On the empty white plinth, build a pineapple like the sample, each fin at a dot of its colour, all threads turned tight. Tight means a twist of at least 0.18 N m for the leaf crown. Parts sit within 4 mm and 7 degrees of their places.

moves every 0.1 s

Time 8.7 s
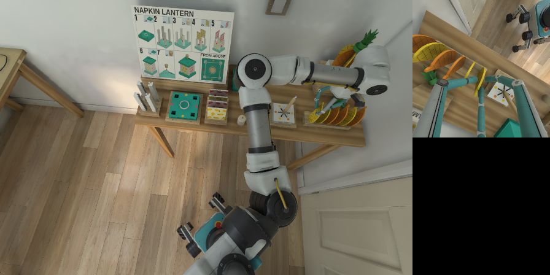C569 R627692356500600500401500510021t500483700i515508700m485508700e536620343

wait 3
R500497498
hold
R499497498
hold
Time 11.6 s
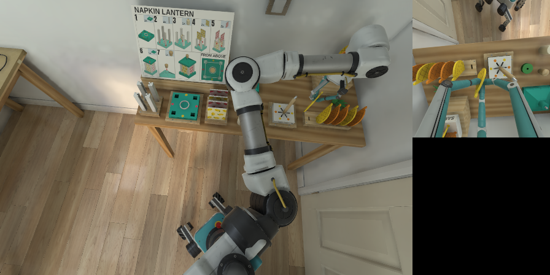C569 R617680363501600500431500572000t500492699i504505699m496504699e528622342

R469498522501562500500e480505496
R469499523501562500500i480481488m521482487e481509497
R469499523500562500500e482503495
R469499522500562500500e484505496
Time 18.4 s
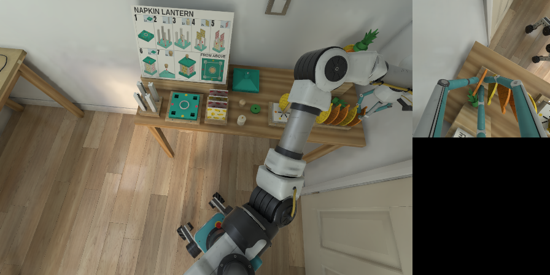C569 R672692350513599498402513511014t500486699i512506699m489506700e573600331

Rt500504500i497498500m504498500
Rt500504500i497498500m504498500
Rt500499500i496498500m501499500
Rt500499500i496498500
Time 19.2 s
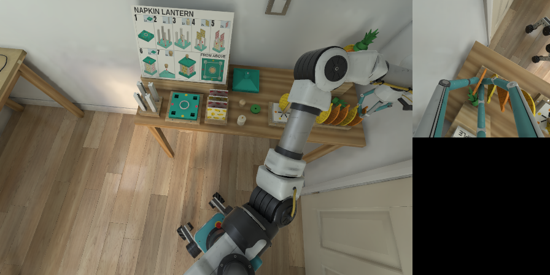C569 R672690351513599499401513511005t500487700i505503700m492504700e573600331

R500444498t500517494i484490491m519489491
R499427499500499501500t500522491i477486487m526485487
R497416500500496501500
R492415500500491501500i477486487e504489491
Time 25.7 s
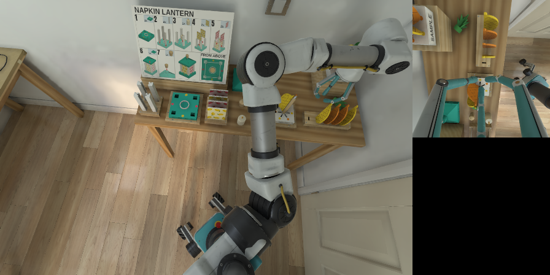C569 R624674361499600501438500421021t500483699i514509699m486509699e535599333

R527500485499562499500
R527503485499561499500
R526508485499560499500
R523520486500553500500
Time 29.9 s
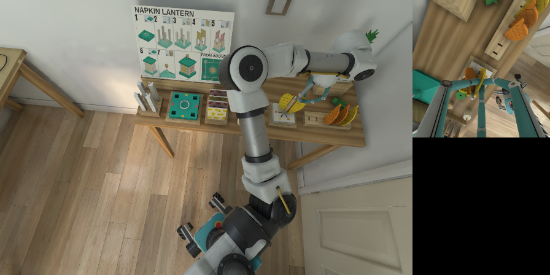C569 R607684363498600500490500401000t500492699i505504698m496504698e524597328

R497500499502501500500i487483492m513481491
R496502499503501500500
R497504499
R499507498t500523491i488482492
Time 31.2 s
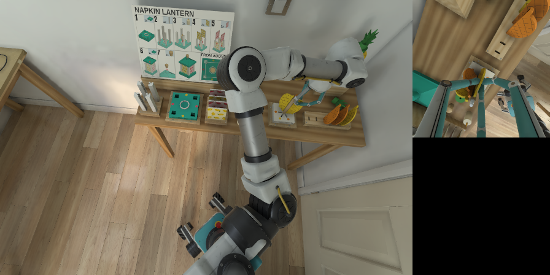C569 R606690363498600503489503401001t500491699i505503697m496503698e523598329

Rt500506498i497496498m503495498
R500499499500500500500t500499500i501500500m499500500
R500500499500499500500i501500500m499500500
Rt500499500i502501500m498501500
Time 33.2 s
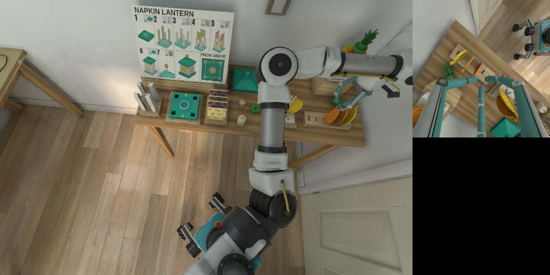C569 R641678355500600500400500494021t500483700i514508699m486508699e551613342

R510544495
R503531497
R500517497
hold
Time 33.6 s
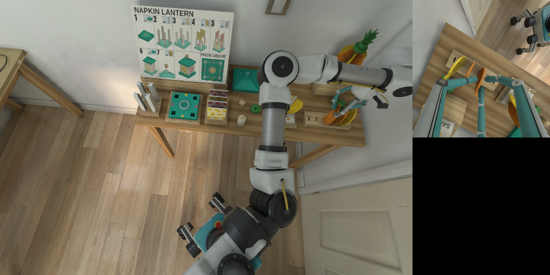C569 R645691353499600500401499510021t500483700i514508699m486508699e553618343

hold
hold
hold
R500498499500501500500t500506500i496498500m504497500
hold
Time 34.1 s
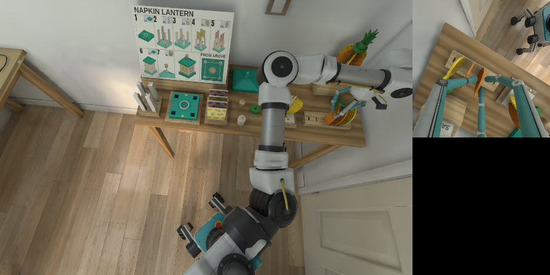C569 R645692353500600500401500510021t500483700i514508699m486508699e553618344

Rt500506500i496498500
Rt500506500i496498500m504498500
Rt500506500i496498500m504498500
Rt500501500i496497500m500499500
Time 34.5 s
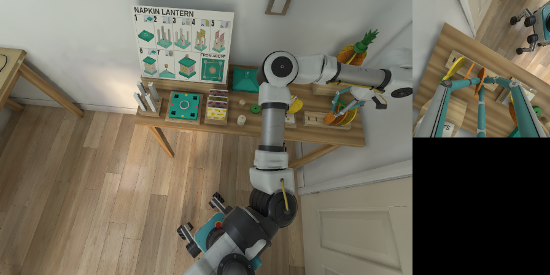C569 R645692353500600500401500511009t500490700i510506700m491506700e553618344

Ri495497500m499500500
Ri495496500
R500497499t500504499i498498499m502498499
R499493499500499500500t500512496i491493495m512493496
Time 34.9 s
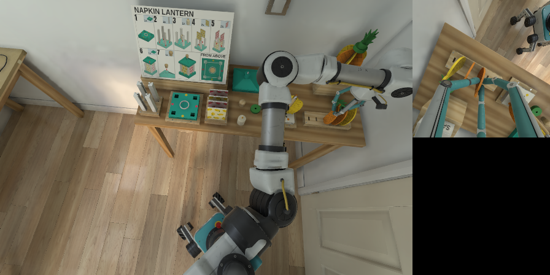C569 R645692353500600500401500511007t500489700i506505701m491506700e553618344

R498480499t500520492i482488490m521488491
R493468498500497500500t500523490i477483487m524485488
R474466497500491500500i477483487m520485489
R452472496501483500500i477482487m519484489
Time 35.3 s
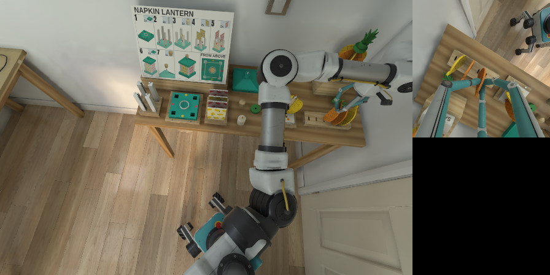C569 R642684353500600500400500507001t500493699i504505699m496505698e550615342

R434482496501477500500
R424490496501474500500i478482487
R421497497501472500500e430490480
R423502499500473501500
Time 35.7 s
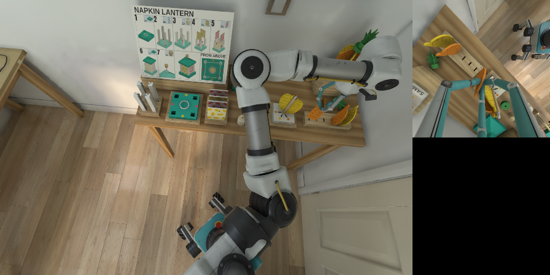C569 R620680353500600502402501480000t500492699i504504699m496505698e528611338

R435507505500478501500
R451512511500484501500i479481487m519484489
R471511511
hold
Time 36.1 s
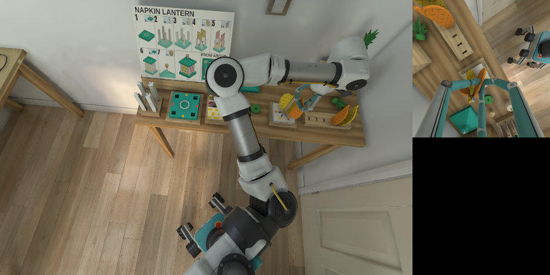C569 R603683356500600502408500460000t500492699i504504699m496504698e513611332

R495502502i479480487m518483489
hold
hold
hold
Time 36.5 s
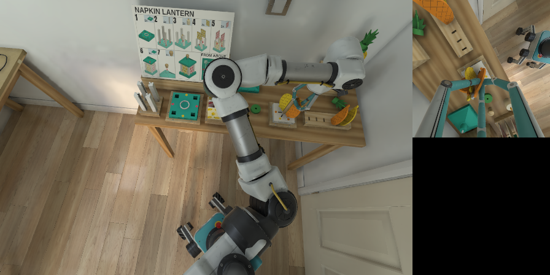C569 R601684357499600501409500459000t500492699i504504699m496504698e512611332

R499500499501500500500i480480487m517483490
R499501501
R499503501501500499500
R500505500
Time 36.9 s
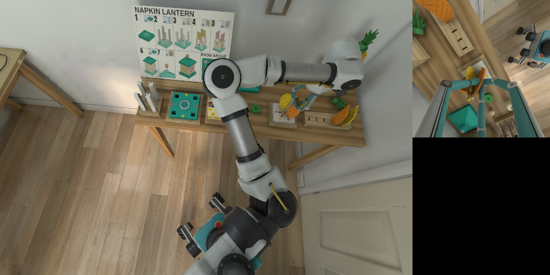C569 R601685357499600502409500459000t500492699i504503699m495504698e512612332

R500508499
R500510498i481480488
R500511498
R500510498
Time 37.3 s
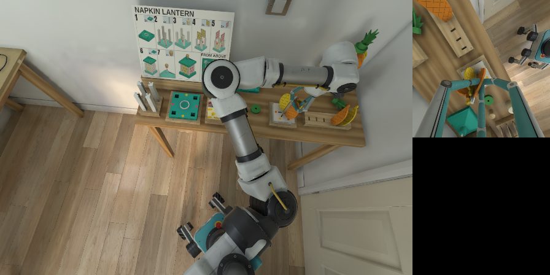C569 R601689357500600502409501459000t500491699i504503699m495503698e511613333

R500506499i481479488m516483491
hold
Ri477486488m522487489
hold
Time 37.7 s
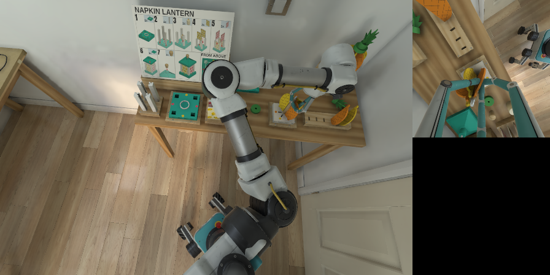C569 R601690357500600502409501459000t500491699i504503699m496503698e511614333

hold
Rt500511496i488492494m511492495
Rt500499500i500499500m500499500
Rt500498500i501500500m499500500
R499499498500499500500t500498500i501500500m498500500
Rt500499500i502500500m498500500
R500499498500500500500t500498500i502501500m498501500
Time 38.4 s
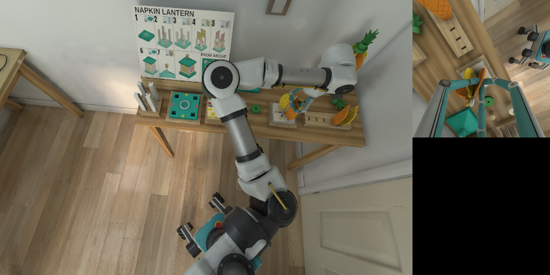C569 R601690357500600502409501459006t500488699i506505699m493505699e511614333

R500497498t500493500i509504500m493503500
R499493498
R499480499t500497500i506502500m494502501
R502467499
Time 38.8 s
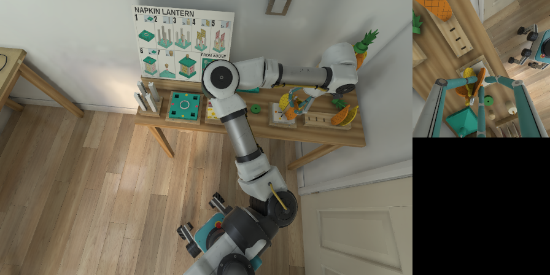C569 R601688357500600502409501459020t500482699i514509699m487508699e511613332

R517456498500504500500
R534455496500508500500
R555467493499513500500
R568482492499516500500
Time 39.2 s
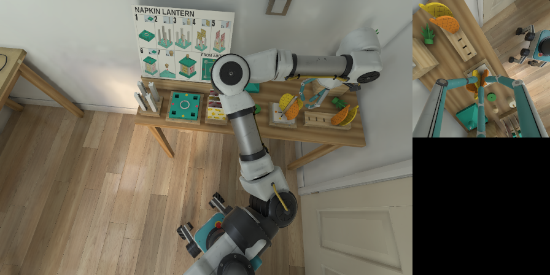C569 R610675357500600502406501466021t500483699i514508699m485508700e520608334

R576494491499518500500
R579499491499519500500
R580500491500520500500
R580501491500520500500
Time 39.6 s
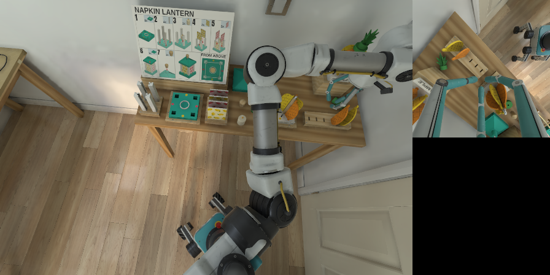C569 R635674355500600501401500486021t500483699i514508699m485508700e544608339

R578504490500519500500
R573509491499517499500
R556522492499514499500
R537535495500509499500
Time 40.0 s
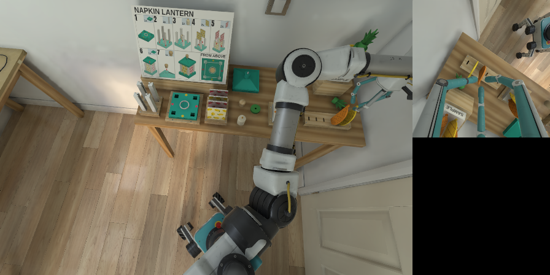C569 R658677352499600499400499506021t500483699i514508699m485508700e566612340

R519542497
R508541497
R502529497
hold
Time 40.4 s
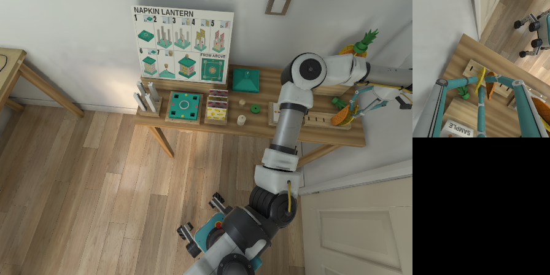C569 R663691351499600500401500510021t500483699i514508699m485508700e570617341

hold
hold
hold
R500499499500501500500t500502500i498499500m503499500
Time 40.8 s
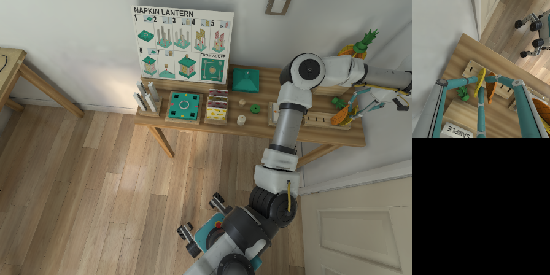C569 R663692351500600500401500510021t500483699i514508699m485508700e570617341

Rt500505500i496498500m505498500
Rm505498500
Rt500505500i497498500m504497500
Rt500505500i497498500m504497500
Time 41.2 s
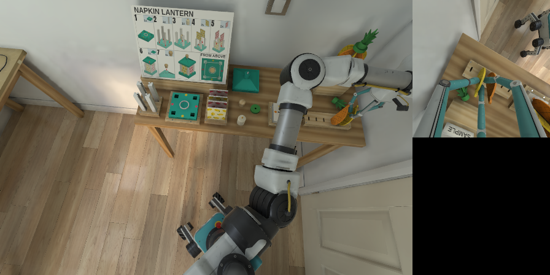C569 R663692352500600500401500511011t500488699i510506699m491506700e570617341

Rt500505500i497498500m504497500
Rt500499500i496498500m500499500
R499498498i496497500
R499497498i496497500
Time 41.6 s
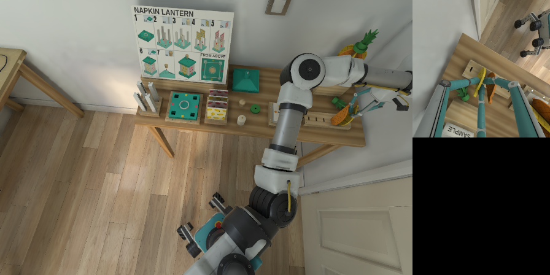C569 R663692352500600500401500511007t500488700i506504700m492505700e570617341

R499493498t500501500i496497500
R500481499t500505498i496497498m506497498
R500466499t500513495i488492493m515492493
R500445499t500520492i479487489m523487489
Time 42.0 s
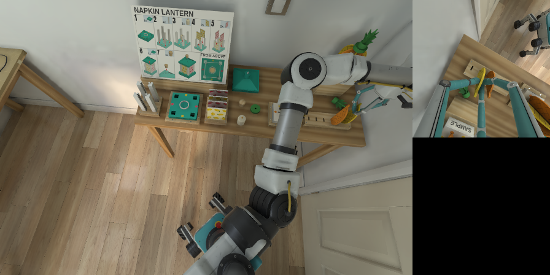C569 R663685352500600500401500511002t500490699i504503699m495504698e570616340

R499429498t500520491i477485487m524485487
R498419498t500519492m523486488
R492417498500501500500e507463478
R474428496500505500500t500518493e489463482
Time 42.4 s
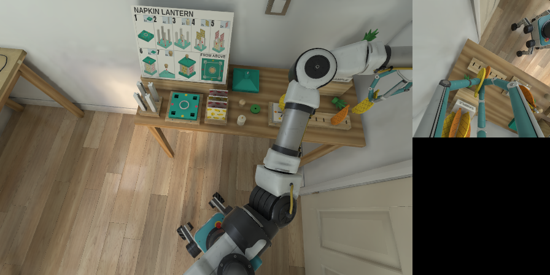C569 R662664352500600500401500511000t500491698i503503698m496504698e572608336

R453443495501509500500e464461484
R433464494501513500500e442474493
R421481495501515500500e428480494
R415493495500516500500e420490494
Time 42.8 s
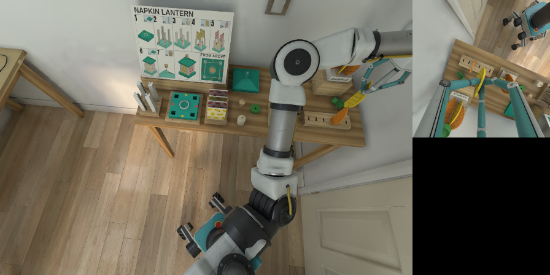C569 R640649351501600501403500526000t500491698i503503698m496504698e554597332

R413497495500516501500e421499494
R413499494500516501500e422505491
R413500494500516501500e423504483
R414500494500516501500e423510480
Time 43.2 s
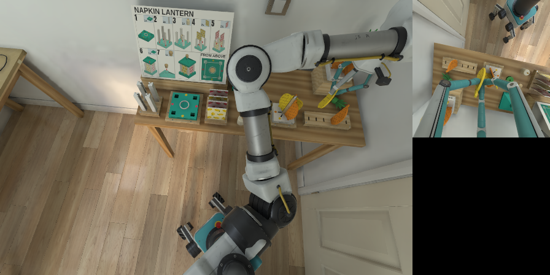C569 R613649350501600502410500543000t500491698i503503698m496504698e527596328

R416502495500516501500e428506472
R427515499500515501500e438514477
R442530504500512501500e451523487
R467545509499508501500e471530503
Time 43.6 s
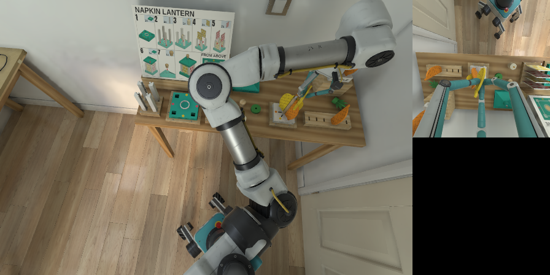C569 R592653350502600502417500556000t500491698i503503698m496504698e505600320

R489554514e488531514
R505559515
R511560515500501500500
R511555514
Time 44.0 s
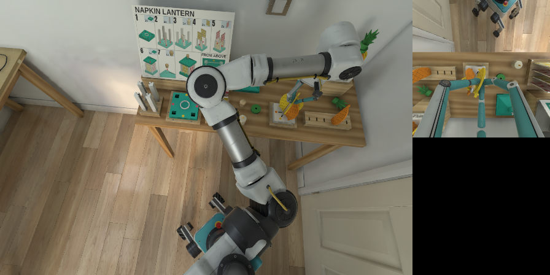C569 R591674356501600501419500559000t500491698i503503698m496504698e502609325

R509546512
R506530507i478484487
R503515502501500500500
hold
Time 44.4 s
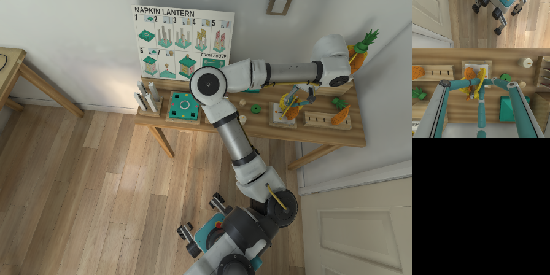C569 R592684358501600501419500559000t500491698i503503698m496503698e503616329

Rt500519493i477486488
hold
hold
R502500500501499500500
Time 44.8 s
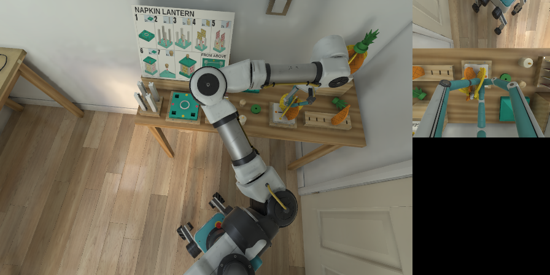C569 R592684358501600501419500559000t500491698i503504698m495504698e503616329

R503501501501499501500
R503503501501499501500
R502505500
R501508499
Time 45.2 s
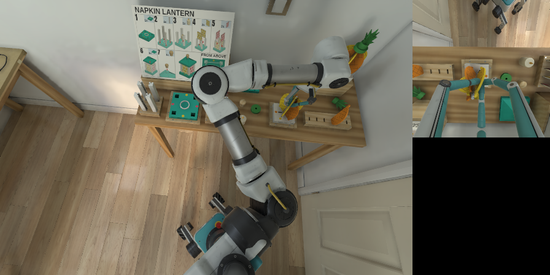C569 R593686359500600502418499558000t500491698i503504698m495504698e504616330

R500511498
R500511498
R500510498
R500506498
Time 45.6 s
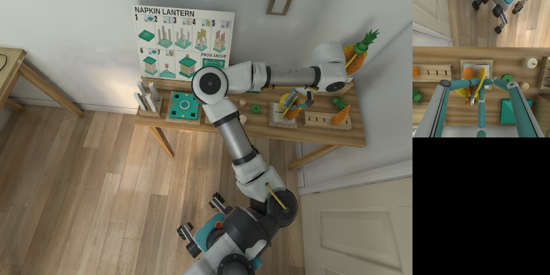C569 R593690359500600502418499558000t500491698i503504698m495504698e504618330

hold
hold
R500499499
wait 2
Rt500509497i488492495m512493495
R500499499500501500500t500499500i500500501m500500501
R500499499500500500500i501500500m499500500
R500499498500499500500t500499500i501501500m499501500
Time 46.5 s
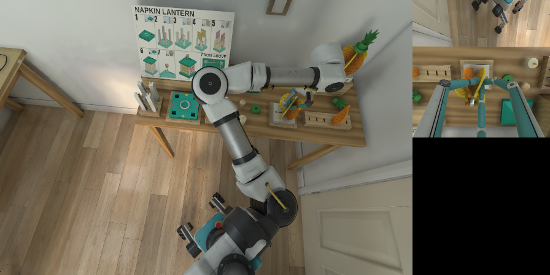C569 R593690359500600502419499558004t500489699i504504699m494505699e504618331

Rt500499500i501501499m499501499
Rt500498499i502501499m498501499
R499497499t500493500i509504500m494503500
R499492499i509504501m493503501
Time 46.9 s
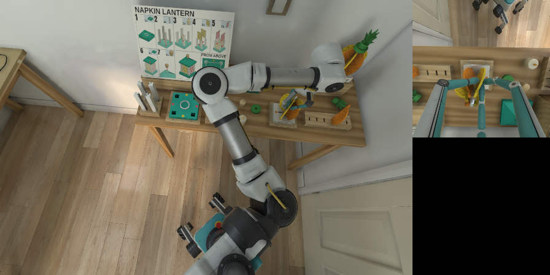C569 R593690359500600502418499557007t500487698i506506698m493506698e504618331

R499479499t500497501i507502501e504489497
R503466498501500500500
R517456495503497498500t500501501
R534455492506493496500m499500500
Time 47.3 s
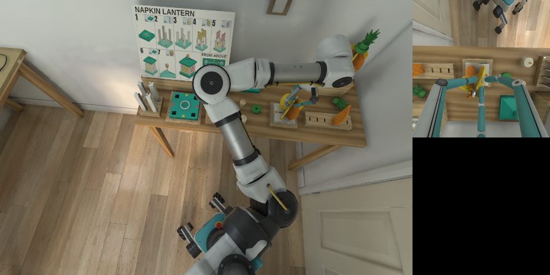C569 R595681358501600503418499557020t500483699i514508699m486508699e506612329

R553467489509488495500
R567482486511484493500
R576494484513482493500
R579499484514481493500
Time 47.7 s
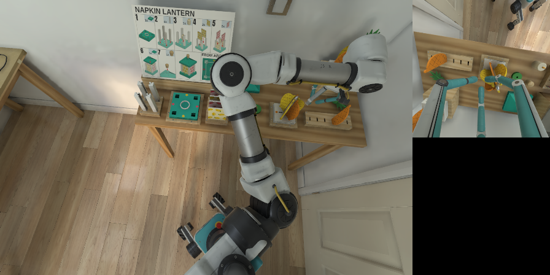C569 R615673356505599515410498543021t500483700i514508699m486508699e520603330

R580501483514481493500
R580503483515481493500
R577507484515482494500
R571513485514484495500
